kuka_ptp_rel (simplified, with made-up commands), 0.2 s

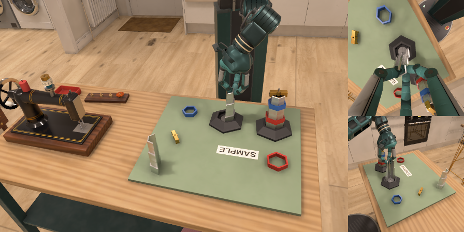R joints 9 5 109 -42 -101 -118, 386 -127 155, -6 -4 -100, -9 100 -3, 1, tips 0 -9 152, 8 5 151, -7 4 151. Torso joints 813. Base. Camera 1161 -284 713, -77 -5 -64, 3 99 -11

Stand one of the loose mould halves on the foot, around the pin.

GRIP(0.0)
SET_thumb({thumb_x 1.0, thumb_y -17.2, thumb_z 9.2})
SET_index({index_x 14.1, index_y 7.0, index_z 8.0})
SET_middle({middle_x -18.0, middle_y 14.0, middle_z 14.0})
